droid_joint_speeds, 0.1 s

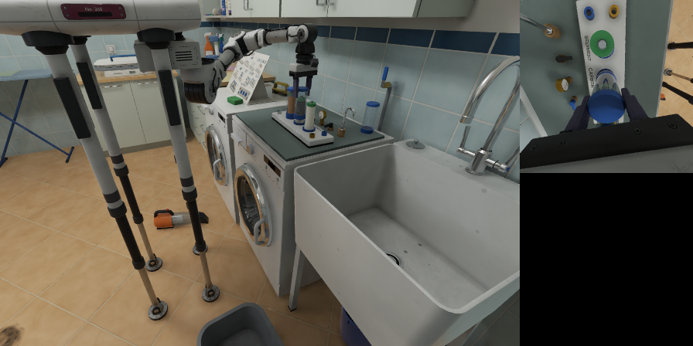R joints -48 110 74 113 -115 -96 13, 646 -93 1027, -1 0 -100, -99 -15 1, 53. Torso joints 583. Base. Camera 78 -1023 1307, 31 78 -53, 93 -38 -1

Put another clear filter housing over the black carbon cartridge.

[0.00, -0.02, 0.02, 0.01, 0.03, 0.02, 0.00, 0.61, 0.000, 0.000, 0.000, 0.00]
